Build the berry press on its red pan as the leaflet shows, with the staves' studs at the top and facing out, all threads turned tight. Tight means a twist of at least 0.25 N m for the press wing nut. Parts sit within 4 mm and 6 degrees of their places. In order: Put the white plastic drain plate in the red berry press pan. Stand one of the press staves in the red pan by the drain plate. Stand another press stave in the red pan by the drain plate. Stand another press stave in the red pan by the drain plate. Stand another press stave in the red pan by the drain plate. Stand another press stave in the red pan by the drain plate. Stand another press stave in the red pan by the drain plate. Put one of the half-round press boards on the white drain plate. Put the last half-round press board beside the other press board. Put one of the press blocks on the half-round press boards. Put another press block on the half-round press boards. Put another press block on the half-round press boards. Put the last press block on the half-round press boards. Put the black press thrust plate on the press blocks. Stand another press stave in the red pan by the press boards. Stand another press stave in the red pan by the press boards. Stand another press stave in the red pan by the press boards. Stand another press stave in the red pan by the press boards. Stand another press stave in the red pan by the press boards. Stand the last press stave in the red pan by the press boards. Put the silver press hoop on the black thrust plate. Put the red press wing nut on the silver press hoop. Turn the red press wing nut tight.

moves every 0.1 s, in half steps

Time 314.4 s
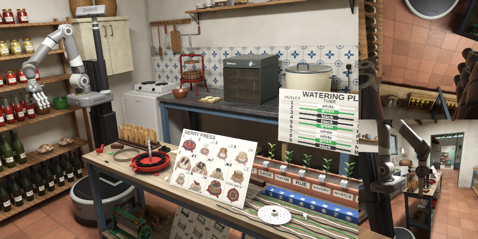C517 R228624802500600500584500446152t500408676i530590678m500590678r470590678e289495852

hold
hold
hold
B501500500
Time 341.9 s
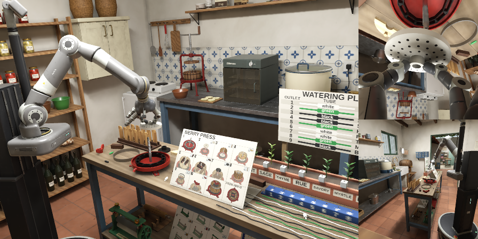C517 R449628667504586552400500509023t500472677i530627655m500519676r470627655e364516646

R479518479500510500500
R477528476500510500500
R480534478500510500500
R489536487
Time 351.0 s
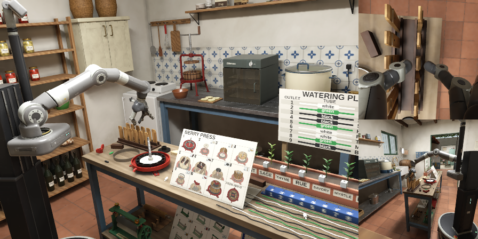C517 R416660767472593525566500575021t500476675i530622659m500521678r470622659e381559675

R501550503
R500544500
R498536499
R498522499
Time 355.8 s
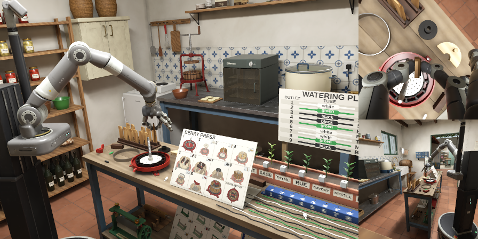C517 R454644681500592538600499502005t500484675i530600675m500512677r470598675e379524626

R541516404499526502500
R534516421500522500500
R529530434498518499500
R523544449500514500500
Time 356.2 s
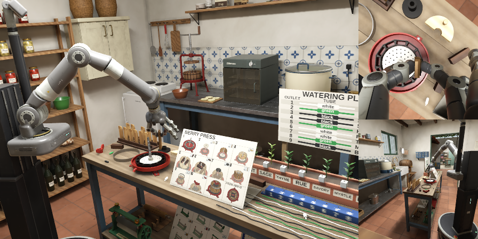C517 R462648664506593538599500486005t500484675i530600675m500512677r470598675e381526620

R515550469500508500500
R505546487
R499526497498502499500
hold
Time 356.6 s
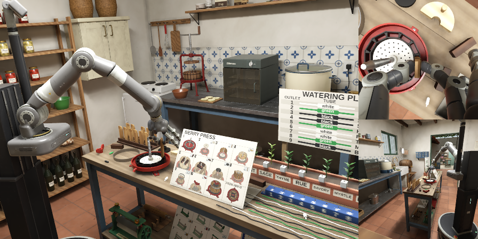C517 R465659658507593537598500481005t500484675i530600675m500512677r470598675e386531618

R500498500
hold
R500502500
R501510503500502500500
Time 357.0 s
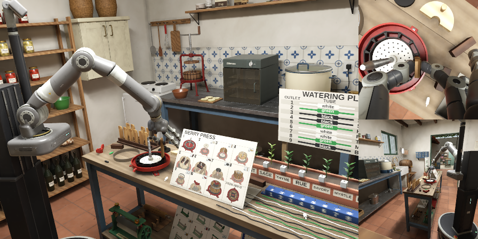C517 R465659658508593537598500480005t500484675i530600675m500512677r470598675e386530618

R501520503
R502524501
R500522500
R496524500
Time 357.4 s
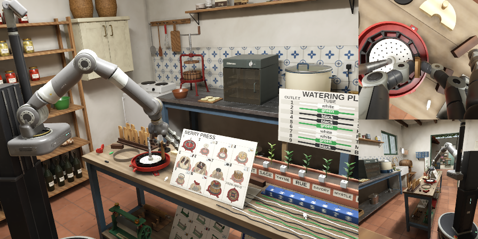C517 R465664658508593537598500480005t500484675i530600675m500512677r470598675e388533618

R496524500
R497516501
R497506501
hold
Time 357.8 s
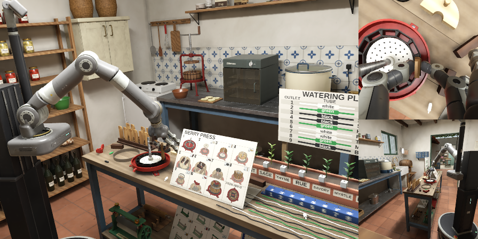C517 R464667659508593537598500479005t500484675i530600675m500512677r470598675e389535618

hold
Rt500518492m500472486r500499500
R500500500502500501500t500506498m500490496
Rt500499500m500501500r500501500
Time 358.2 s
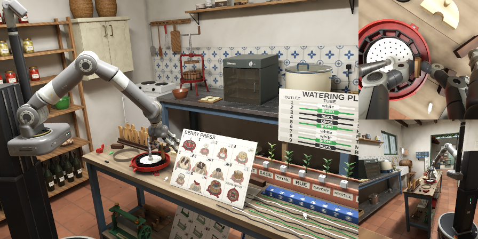C517 R464667659508592537598500479006t500483675i530600675m500513678r470597675e389535617

Rt500498500m500502500r500501500
Rt500497500m500502500
Rt500496500m500503500
Rt500494500i500512493m500506500r500512492
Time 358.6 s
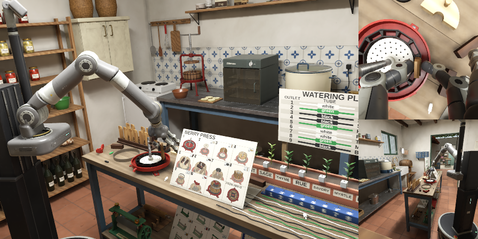C517 R464667659508592537598500479013t500479675i530600674m500516678r470599675e389535617

Rt500496500i500518488r500519488
Ri500516488r500520487
Ri500510492r500514489
Rt500500501i500508493r500507494
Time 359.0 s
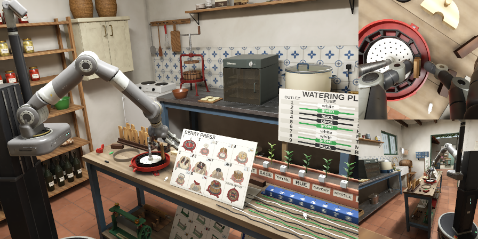C517 R464667659508592537598500479021t500476675i530614666m500521678r470619662e389535617

Ri500507495r500505496
R500494500r500503497
R500476500i500505496r500504496
R498456499i500506495r500503497
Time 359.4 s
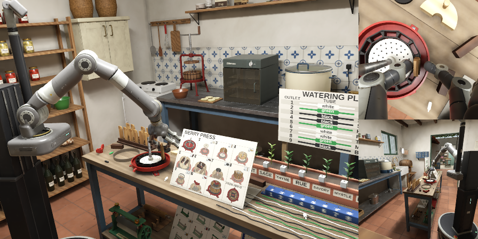C517 R464665659508592537598500479021t500476676i530620661m500521678r470622659e388534617

R497442501
R498440504500502500500
R495454518497510501500
R491470534496518500500
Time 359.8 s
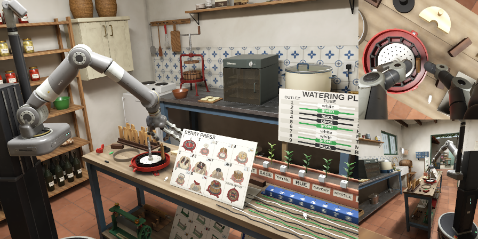C517 R464653660509593536597500476021t500476676i530624658m500521678r470624657e382526620

R485486551495526502500
R481496563495532502500
R478502570493536501500
R473502574493540501500
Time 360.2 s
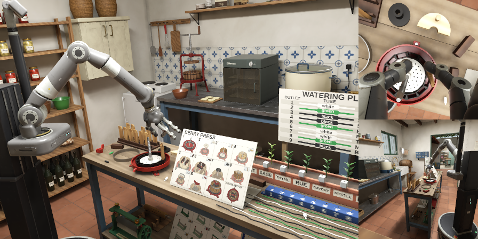C517 R459651675517594528587499450021t500476676i530624658m500521678r470624657e376522633

R469502577492540502500
R470502575490540501500
R468504574490540501500
R467502573492540502500
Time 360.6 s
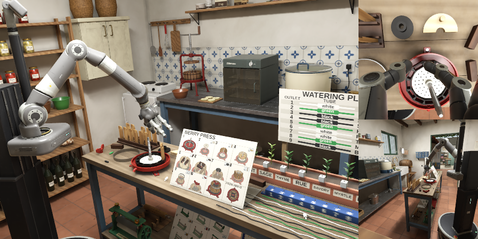C517 R453652689522596518570497428021t500476676i530624658m500521678r470624657e367522653

R464502574493542505500
R461504575493544505500
R459504578493546505500
R449504588492552507500
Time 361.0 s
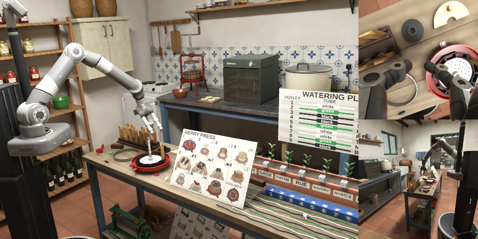C517 R444653708521598504537496407021t500476676i530624658m500521678r470624657e356527673

R436504600492560510500
R429506605491566511500
R425506603493566512500
R424506597496566511500
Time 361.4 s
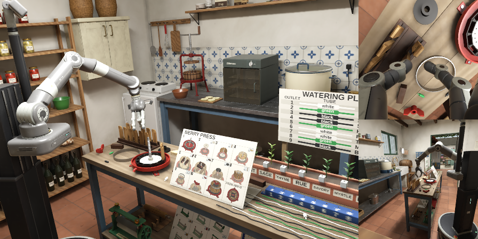C517 R428653731511599490488492401021t500476676i530624658m500521678r470624657e344539692

R419506593499566513500
R417506589501564514500
R418506583502560513500
R432504565503548511500
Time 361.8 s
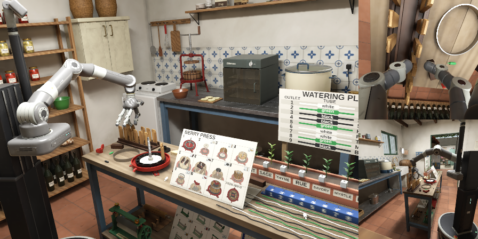C517 R411655748498599489448489415021t500476676i530624658m500521678r470624657e339550701

R450502545502534508500
R471502523502520505500
R492500507
hold
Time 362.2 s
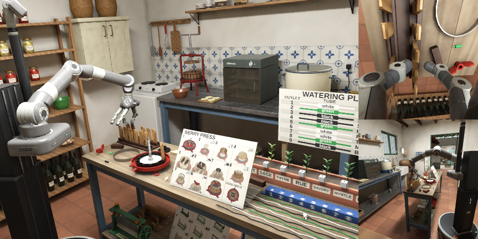C517 R404655755493599490434488426021t500476676i530624658m500521678r470624657e337553702

R501500498502500501500
hold
hold
R501516498
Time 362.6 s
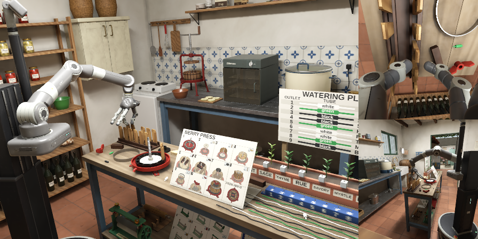C517 R404655755493599491434488426021t500476676i530624658m500521678r470624657e337553702

R502540496502500501500
R502552496
R502550496
R499546497
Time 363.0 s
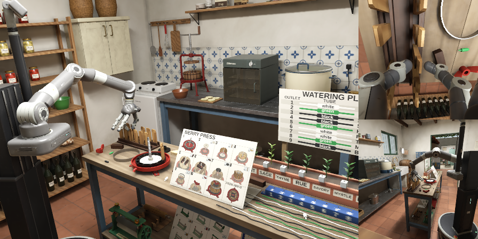C517 R404666754492599491434488426021t500476676i530624658m500521678r470624657e339557704

R498540499
R500526500
R500510500
hold
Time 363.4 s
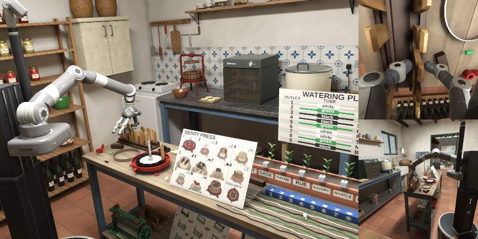C517 R404671754492599491434488426021t500476676i530624658m500521678r470624657e339561705

hold
Rt500502500m500499500
Rt500506500m500496501
Rm500496500
Rt500505500m500495500
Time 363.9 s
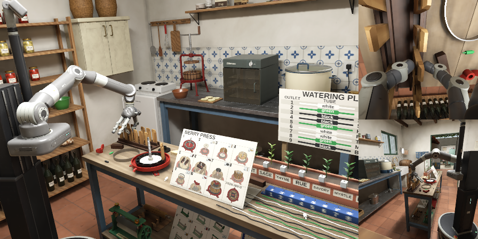C517 R404671754492599491434488426015t500480676i530624658m500518678r470624657e339561705

Rt500506500m500494500
Rt500505500
Rt500502499m500497499
Rt500511495i500499501m500482492r500496504
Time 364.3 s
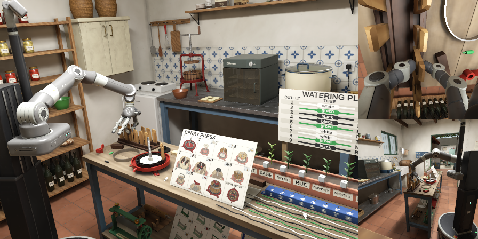C517 R404671754492599491434488426009t500484677i530624658m500516679r470624657e339561705

Rt500520490i500495504m500469483r500493506
Rt500525487i500491507m500462478r500493506
Ri500492507r500492506
R500500500503500499500t500525487i500492506r500492506
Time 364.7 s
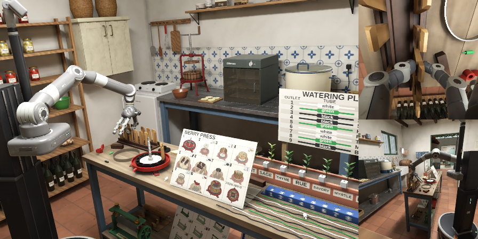C517 R404671754492599492434489426005t500485675i530615665m500514677r470616664e339561705

R500500500504500497500i500492505r500492506
R498492499i500492505r500492505
R499486497i500492505r500492505
R501482498i500492505r500492505
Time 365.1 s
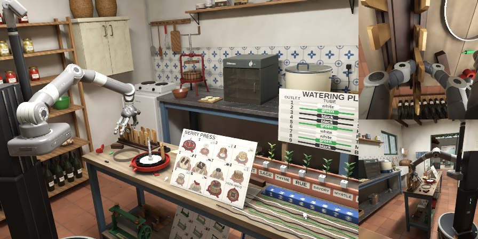C517 R404669754493600493434490425005t500485675i530605671m500514677r470606671e338558704

R500480500i500492504r500492504
R500480500
R500480500
R501472498i500496502r500495502
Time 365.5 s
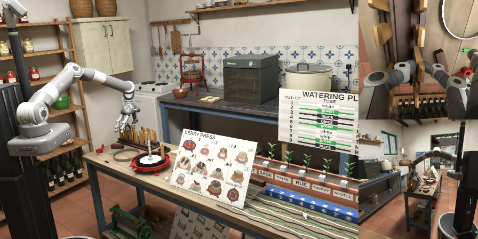C517 R404665755493600493434490425005t500485675i530598675m500514677r470599674e338556704

R501460498
R500434500
R500408500
R503402495
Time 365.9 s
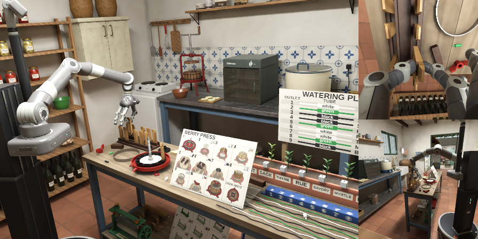C517 R404648754494600493434491425005t500485675i530595676m500514677r470595676e336549701

R507408488
R521428470500504500500
R536450451499510502500
R546474436499512502500
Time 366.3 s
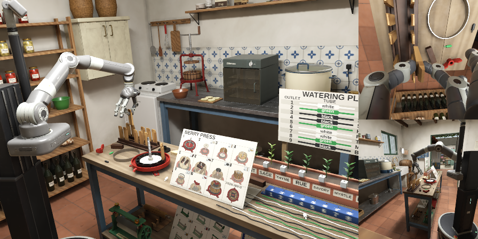C517 R408635748493600494431491428005t500485675i530595676m500514677r470595676e337540695

R553492429499512502500
R558504420499514502500
R566508409497516501500
R570510402497518501500
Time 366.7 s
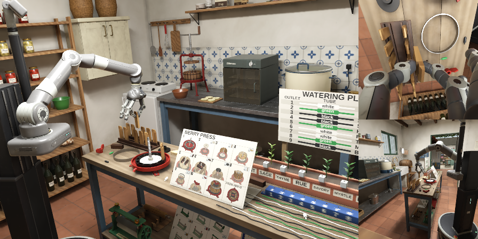C517 R424635727491599494423489437005t500485675i530595676m500514677r470595676e343538691

R571510400500518500500
R573510401500518500500
R571510400500518500500
R570510402498516499500
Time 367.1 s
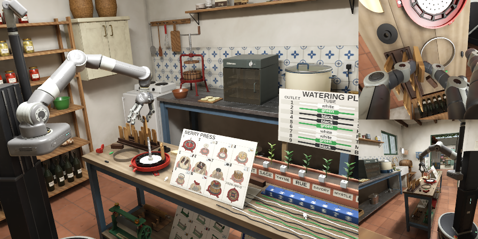C517 R438637708490599495416489447005t500485675i530595676m500514677r470595676e354538685

R570510402498516499500
R571510404500518500500
R567510407500518500500
R562516413500514500500
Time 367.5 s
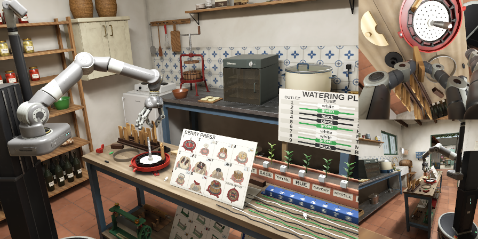C517 R455640684489599496409488460005t500485675i530595676m500514677r470595676e367541678

R558526420500514500500
R548548433500512500500
R538568448498508499500
R522568469498506499500
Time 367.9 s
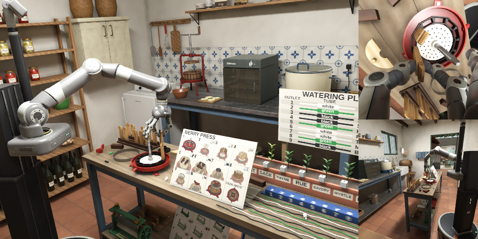C517 R464650671488599496407487467005t500485675i530595676m500514677r470595676e378550673

R509556489
R500534500
R497514501
R500500500
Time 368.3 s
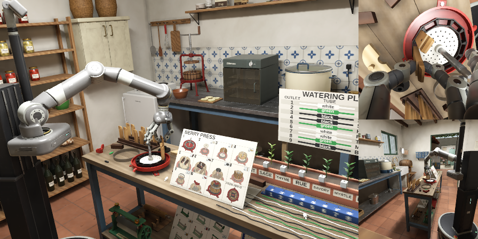C517 R465658670488599496406487468005t500485675i530595676m500514677r470595676e381554673

R501498498501500498500
hold
hold
R497502501
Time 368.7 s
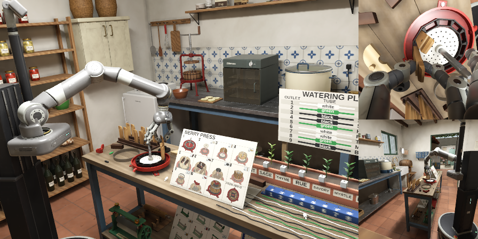C517 R465658670489599497406488468005t500485675i530595676m500514677r470595676e381554673

R495508497
R496514495
R498516499
R500518500
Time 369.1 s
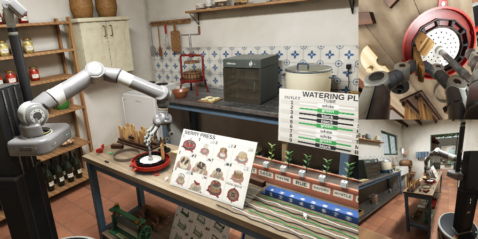C517 R464661669489599497406488468005t500485675i530595676m500514677r470595676e381555673

R500520500
R498522499
R498524499
R498518499
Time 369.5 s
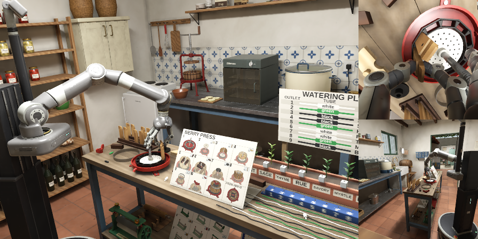C517 R464667669489599496406488468005t500485675i530595676m500514677r470595676e382557674

R500506500
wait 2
Rt500516493m500474487
Rt500504499m500493498
Rt500499500m500501500
Rt500498500m500502500
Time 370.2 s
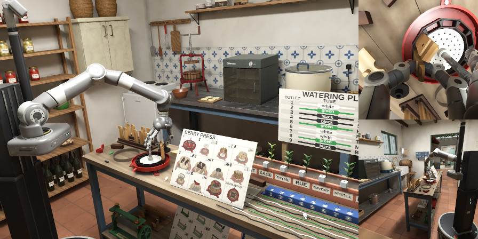C517 R464667669489599497406488468009t500484676i530595676m500516678r470595676e382558674

Rt500497499m500503499
Rt500494500i500504498m500504500r500504498
Rt500493500i500516491m500505500r500515492
Ri500517490r500520489
Ri500516490m500502500r500519488
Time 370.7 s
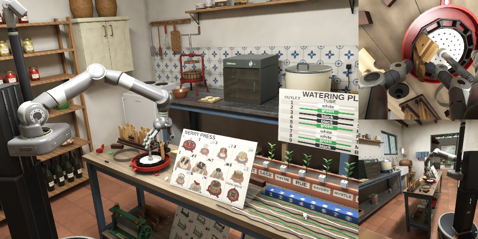C517 R464667669489599497406488468019t500478675i530604672m500521678r470604672e382558674

Ri500515489r500515489
Ri500512491r500510492
Ri500508493
R500492500r500503497
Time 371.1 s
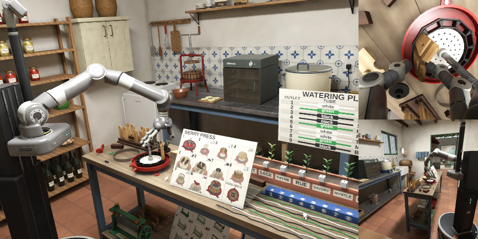C517 R464667669489599497406488468022t500476675i530623659m500522678r470623659e382558674

R500470500i500502498
R500450500
R498440499r500501499
R495444502500496500500
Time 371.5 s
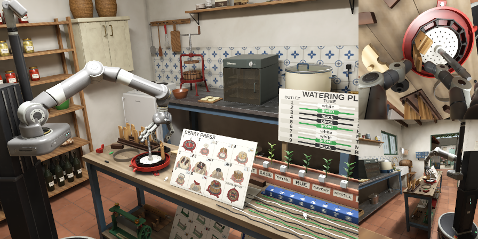C517 R464657669489599497406489468022t500476675i530625657m500522678r470624657e380552673

R487458511500486500500
R477472521498474499500
R467488527496466498500
R457496536495456497500
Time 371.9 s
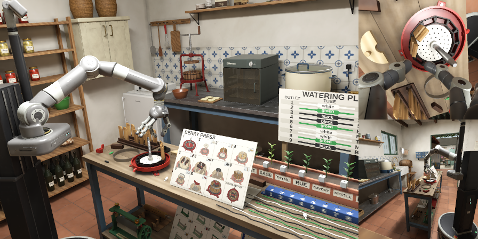C517 R459651673491599494413489452022t500476675i530625657m500522678r470624657e374545675

R444500547494440494500
R433500559495426493500
R427498567496420491500
R427500570498418492500
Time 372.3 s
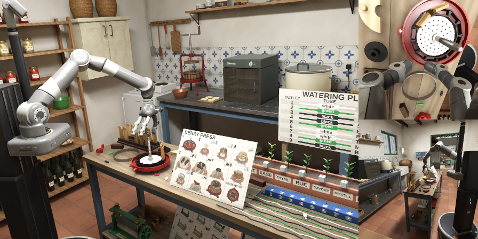C517 R448651684500599489443491418022t500476675i530625657m500522678r470624657e359535679

R432500570499416493500
R436500570500416491500
R439500574503418490500
R441500577504420493500
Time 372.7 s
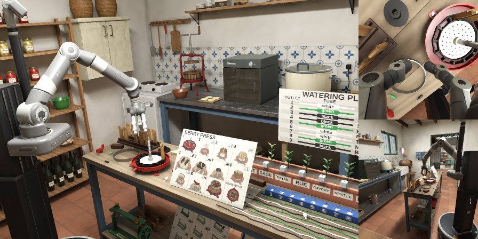C517 R431651702515599495513493401022t500476675i530625657m500522678r470624657e346525677

R446500578504418493500
R452500579507418492500
R453500581509418496500
R458500584510416499500
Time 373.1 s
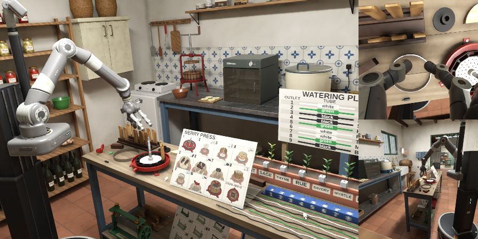C517 R420651721519598510570494429022t500476675i530625657m500522678r470624657e345519672

R464500585510418499500
R468498587512418500500
R469500593512418502500
R476500594511418504500
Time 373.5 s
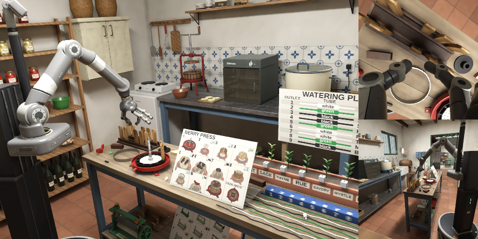C517 R412651741508596526599496485022t500476675i530625657m500522678r470624657e355522667

R481502597511416506500
R484500599510418508500
R487500593508426507500
R490502584508434507500
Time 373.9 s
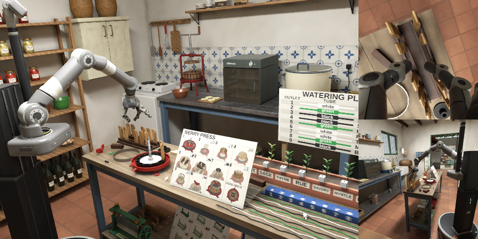C517 R407651763486595529589498547022t500476675i530625657m500522678r470624657e369536671

R493504567505448507500
R496508548503462506500
R495516534503474504500
R496522523504482502500
